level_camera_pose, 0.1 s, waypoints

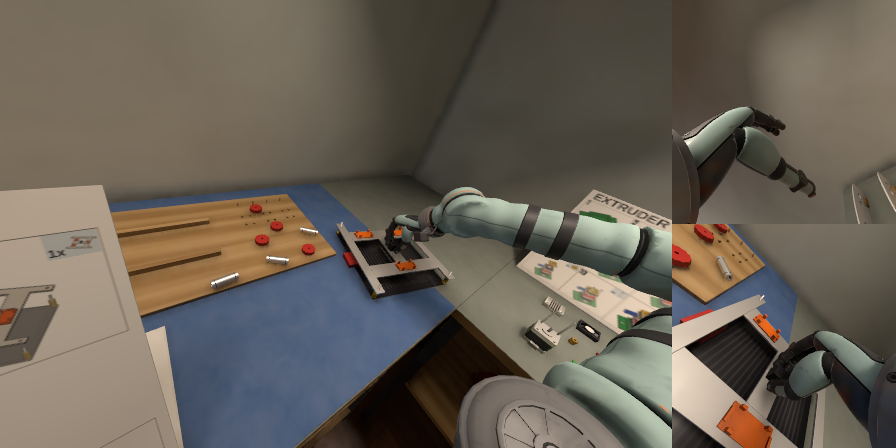R 230 331 433, 0 100 3, -39 -3 92, 16, tips 12 24 105, 19 52 106, 5 52 105. L -573 21 -82, -55 71 44, 54 70 -45, 79, tips 12 7 104, 18 -85 106, 3 -85 105. Base. Head -42 20. Camera 376, 14 56 81, 97 -23 0
R557583358500600503461497592016t500500500i500500500m500500500 L357505229445571544554570455079t500500500i500500500m500500500 B500500500 E500500

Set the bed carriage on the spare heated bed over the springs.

R557583358500600503461497592035t500490500i500512500m500512500 L357505229445571545554571454079m500501500 E504500
